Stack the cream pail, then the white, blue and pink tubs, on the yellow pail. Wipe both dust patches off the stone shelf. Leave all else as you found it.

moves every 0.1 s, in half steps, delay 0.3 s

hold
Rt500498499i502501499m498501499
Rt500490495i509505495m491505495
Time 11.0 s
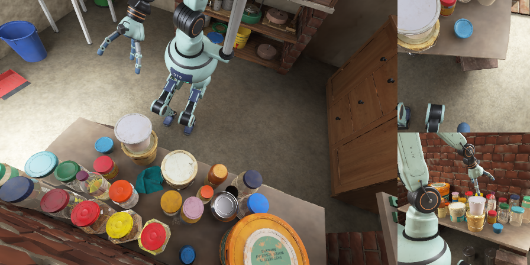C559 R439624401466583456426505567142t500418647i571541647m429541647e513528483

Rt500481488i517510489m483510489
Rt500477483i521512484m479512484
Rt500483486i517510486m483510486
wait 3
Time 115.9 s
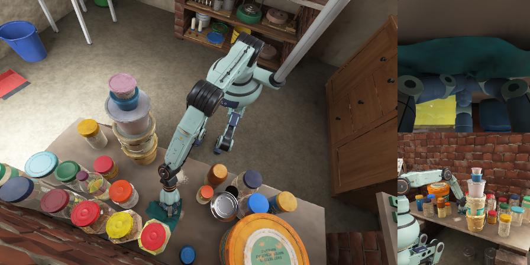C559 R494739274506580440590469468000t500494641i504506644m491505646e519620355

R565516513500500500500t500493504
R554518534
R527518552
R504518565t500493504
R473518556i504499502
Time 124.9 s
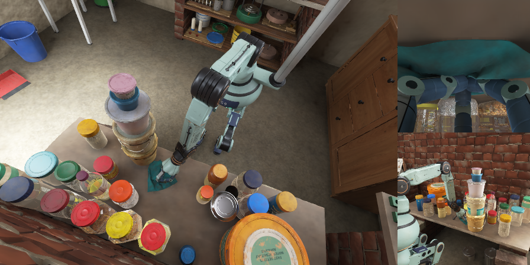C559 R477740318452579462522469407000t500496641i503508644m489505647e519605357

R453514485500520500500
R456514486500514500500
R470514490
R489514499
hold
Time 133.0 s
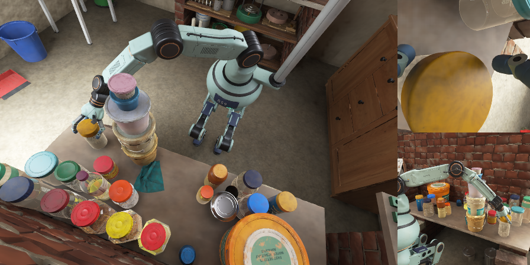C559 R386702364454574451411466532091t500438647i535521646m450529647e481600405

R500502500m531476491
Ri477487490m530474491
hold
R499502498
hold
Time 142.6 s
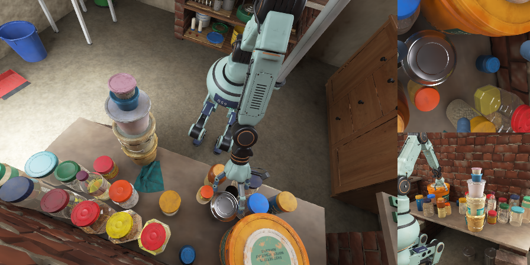C559 R554666287506583444416474452126t500429647i562536647m439536647e554548378

R602514505496512505500
R608520506495512504500
R605522505494510505500
R602524505492508503500
R603528506492506499500
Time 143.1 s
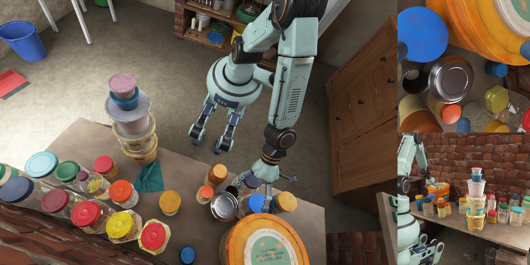C559 R577668289494582444413468463126t500429647i562536647m439536647e566548376

R602532508490504497500
R599534507490500497500
R596536507491498495500
R580534506492498496500
R559528505495498496500
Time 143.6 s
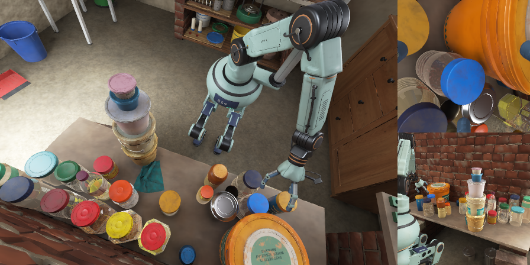C559 R605675290489578438411465472126t500429647i562536647m439536647e582556370

R534518502
R513508500498500497500
R503502500499500498500
hold
hold
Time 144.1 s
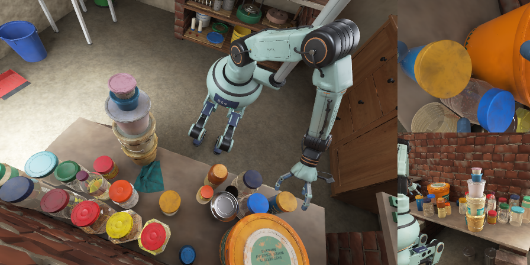C559 R624683291492574434410466473126t500429647i562536647m439535647e594564366

R493524490
R488548481
R491554475
R493544475
R496534478
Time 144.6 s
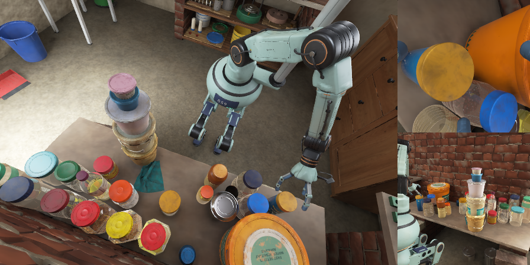C559 R623686290492574434410466473126t500429647i562536647m439536647e595568364

R498530481
R500518490
hold
hold
R499500498t500507500i495497500m505497500
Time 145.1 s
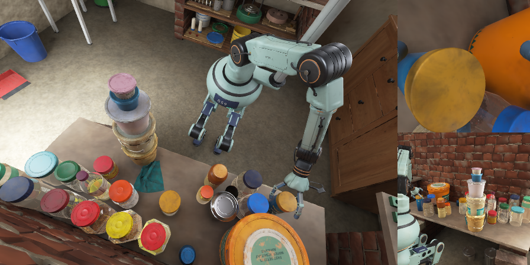C559 R622696284492574434410466473126t500429647i562536647m439535647e596576359

Rt500513500i490494500m510494500
R500502500i490494500m510494500
R500504500i490494500m510494500
Rt500503500i490494500m510494500
R500502497t500504500i490494500m510494500
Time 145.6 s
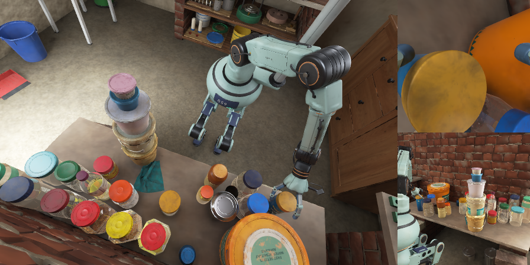C559 R622697284492574433410466473109t500439647i555531647m445531647e596576358

R500502497t500499500i490494500m501500500
Rt500494500i490494500m498501500
R499502498i490494500
Rt500513500i489494498m514491499
R502502499t500527497i479488492m528483494
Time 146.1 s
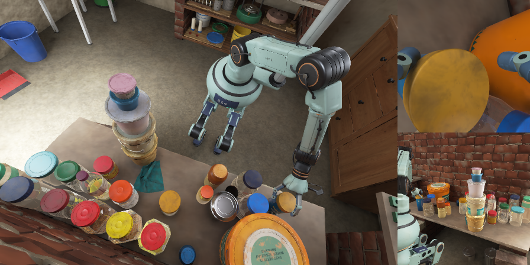C559 R622698283492574434410466473089t500441647i540523647m454527647e596577358

R502502499t500502500i499500500m500499500
R499502498t500509499i493496498m509488498
R499504498t500519498i485492495m522478493
Rt500529495i474485486m531474488
hold
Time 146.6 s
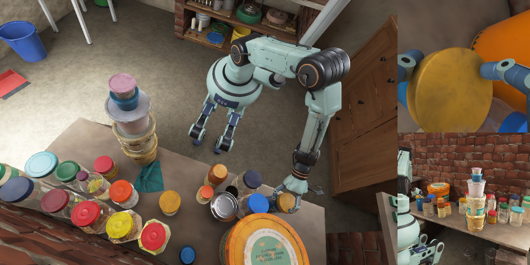C559 R622698283492574433410466473073t500445647i525515644m460528647e596578358

R501504502502498499500t500526496i477487488m530473488
Ri480489490m529472488
Ri482490491
R500502503
R501486504i483492492m528471488
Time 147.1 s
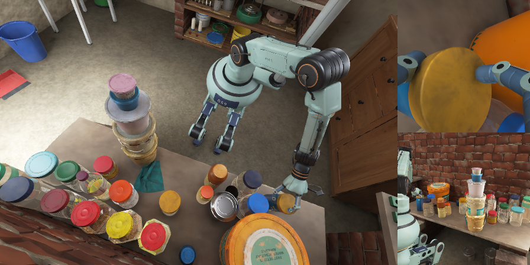C559 R622698283493574433410466473065t500449646i519511642m461528646e596578358

R501464504503502500500
R503436510500506500500i488495494m527470488
R503420518500508500500
R500408520500510500500i490496495m528469488
R495398524501514502500
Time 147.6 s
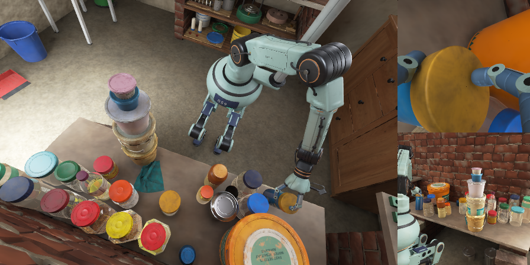C559 R622693284492574434410467474062t500449646i514509641m460528646e595575359

R485398524501516502500
R480400523500516500500t500526495i491497496m528469487
R466404521500518500500
R455406520500522500500i492498497m528468487
R442416517501524502500
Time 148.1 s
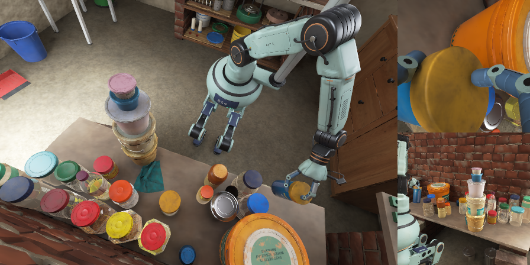C559 R620664290483574435407467486062t500449646i514510641m459527647e589554374

R430426511501524502500i493498498
R417440503500526500500
R406454499500526500500i494499498m528468487
R401472493501526502500
R399484487501524502500i495500498m527467486
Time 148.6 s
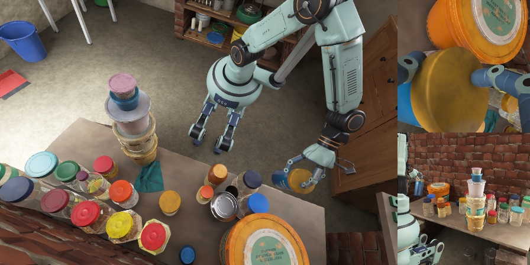C559 R602643294470574440406467506062t500450646i513510642m458527647e578542386

R397496481501522502500
R397502478498522501500i496501499
R399510474498522501500
R404516470501520502500t499525496i498501500
R404522467501518502500
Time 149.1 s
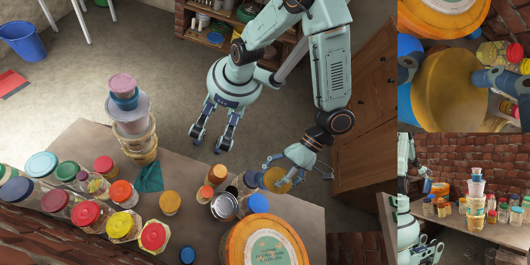C559 R574639291458575449409466526062t500450646i513511641m457526647e570541387

R405526465498518501500
R408528462498518501500t499525495i499501500
R410530458500518500500
R410534455500518500500
R415538455498518501500t499524496i500501501
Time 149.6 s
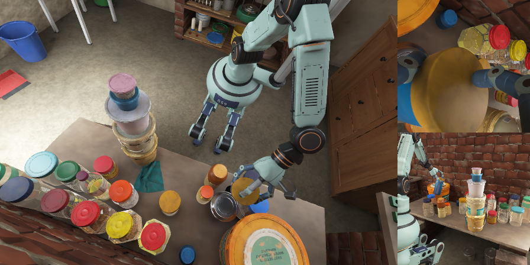C559 R547645282449574457416466542062t500450646i513511642m458526647e565547378

R417544455498520501500
R420552455500522500500
R432564464500522500500
R445578477498522501500
R462590496498518501500
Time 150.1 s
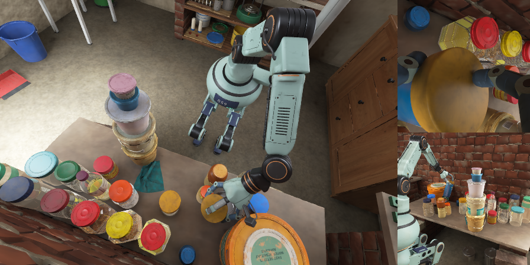C559 R524657270442575468425466557062t500450646i513512642m458527647e559563363

R474596515500516500500
R479596526500514500500
R484590528500510500500
R489578526500506500500
R493554518500504500500
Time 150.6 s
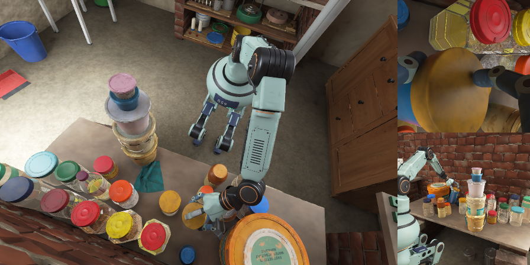C559 R513681270437575479436466569062t500450646i514512642m458527647e555580352

R496530511
hold
hold
hold
R503500500499500506500
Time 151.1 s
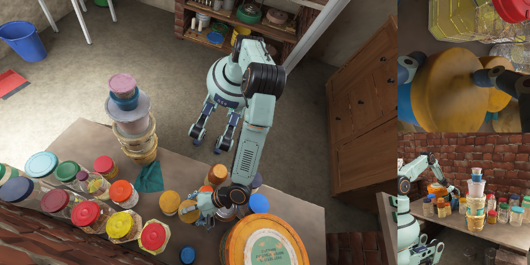C559 R511694274436575481439466571062t500450646i513512642m458527647e554587349

R506502501496500511500
R508502501495500514500
R508502501497500512500
R507502502497500512500
R504502502497500512500
R506502501497500512500
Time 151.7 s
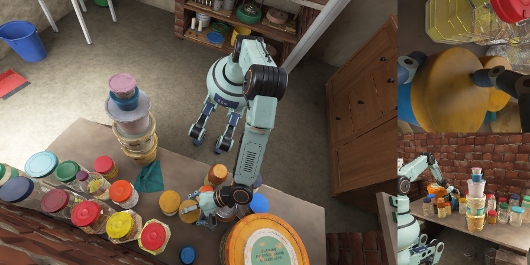C559 R512694275431569479441463572062t500450646i513512642m458526647e557589348

R506504501497500512500
R503504500496500511500
R501504502496500511500
R503504500497500512500
R503504500496500511500
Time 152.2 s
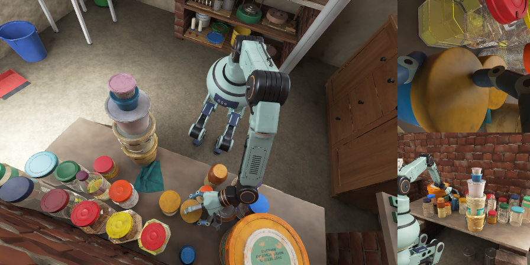C559 R513694275424561477445459573062t500450646i513512643m458526647e559591347

R503508500496500508500
R503512500499500506500
R500514500t499524496i500502500
R500514500
R500512500
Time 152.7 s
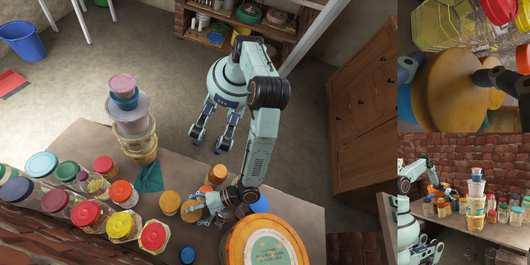C559 R513695275419553475449457575062t500450646i513512643m458526647e561595346

R500504500
Rt499525495
Rt499524496i500500501
Rt499519498m526477491
R500500500t500506500i499500500m508492499
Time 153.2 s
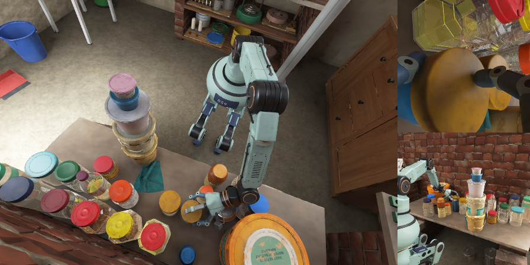C559 R513698275418551475450456575063t500450646i514513642m458527647e561598345

Rt500499500i501501500m499500500
Rt500497500i502502500m496500500
Rt500495500i505503500m496501500
R500500500t500484500i529514503m485506500
Rt500475500i542521504m475511499
R500498500t500485500i537518502m482508499
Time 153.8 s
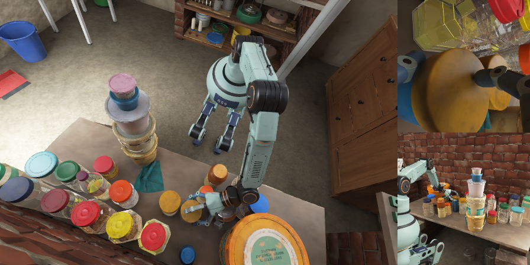C559 R513698275418552475450456575069t500447646i515514643m455529647e561598345

R510490503t500497500m495502499
R523480507i509503499m504497500
R536468510
R545456513i502500500
R545450516
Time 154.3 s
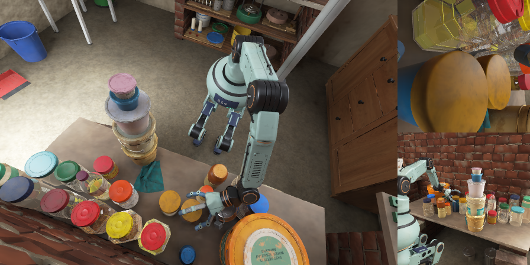C559 R514697275418552475450456575128t500427646i557535647m434538646e562597345

R535450516
R521438521
R506420531
R491406537
R476408538
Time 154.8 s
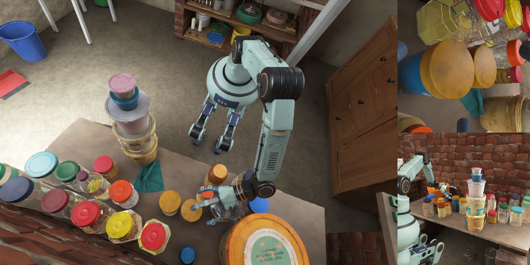C559 R525684279418551475450456574126t500429646i561535647m438535647e567582350

R466414538
R464418538
R469430532
R477450523
R487474513
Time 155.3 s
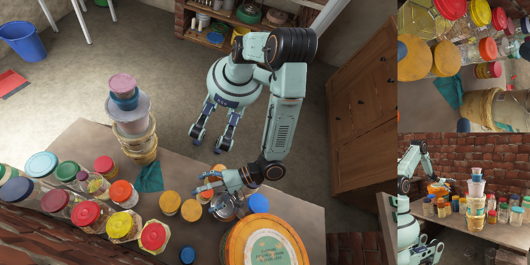C559 R520660290418552475449456574126t500429646i561535647m438535647e563560364

hold
R500498500
R502500499498500501500
hold
hold
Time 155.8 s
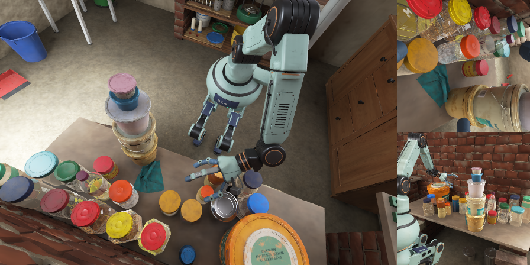C559 R516650294418552475450456575126t500429646i561535647m438535647e561555369

hold
hold
hold
hold
hold
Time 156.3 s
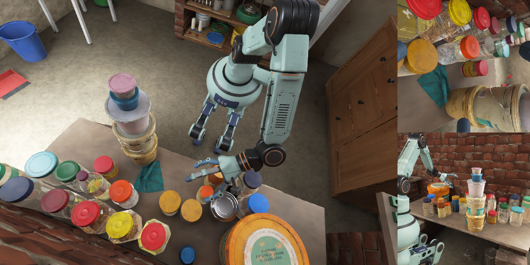C559 R516650294418551475450456575126t500429646i561535647m438535647e561555369

hold
hold
hold
hold
hold
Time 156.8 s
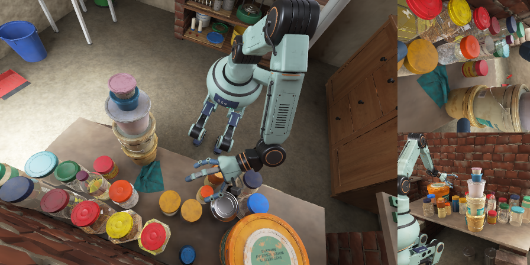C559 R516650294418551475450456575126t500429646i561535647m438535647e561555369

done
